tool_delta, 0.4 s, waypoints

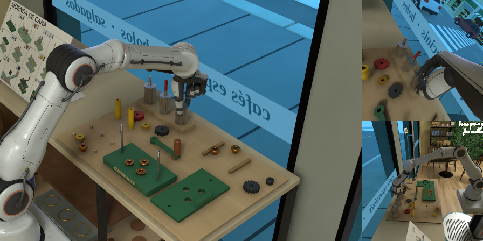R 54 1076 1646, 0 100 0, 21 0 98, 34, tips 21 39 176, 34 94 178, 8 95 178, -14 57 88, -30 57 79. Base. Camera 1176, 3 57 82, 100 -5 0

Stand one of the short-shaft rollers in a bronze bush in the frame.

R500500492500500500486t503528491i497483495m499486494r500501495l500501496 B500500500
